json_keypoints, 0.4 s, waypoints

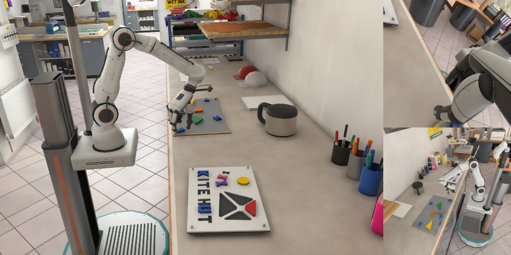R 429 44 76, 0 -2 -100, -80 -60 1, 39, tips 22 25 177, 22 108 178, 9 62 106, -14 57 94, -30 55 85. Base. Camera 378 -1397 764, 6 90 -43, 100 -9 -4
{"arm": {"points": [428.8, 46.8, 195.6, 453.1, 61.9, 75.3, 405.6, 26.6, 75.9], "thumb": [21.6, 24.5, 176.8], "index": [21.7, 107.8, 178.4], "middle": [8.8, 62.2, 105.7], "ring": [-14.1, 57.0, 94.2], "little": [-30.0, 55.2, 84.8]}, "base": [0.0, 0.0, 0.000]}

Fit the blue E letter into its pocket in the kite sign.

{"arm": {"points": [423.5, 135.5, 179.6, 448.8, 149.5, 59.5, 397.8, 120.7, 59.7], "thumb": [21.6, 24.6, 176.9], "index": [21.6, 107.8, 178.3], "middle": [8.7, 62.2, 105.8], "ring": [-14.1, 57.0, 94.1], "little": [-30.4, 55.0, 85.0]}, "base": [0.8, -0.9, -0.001]}
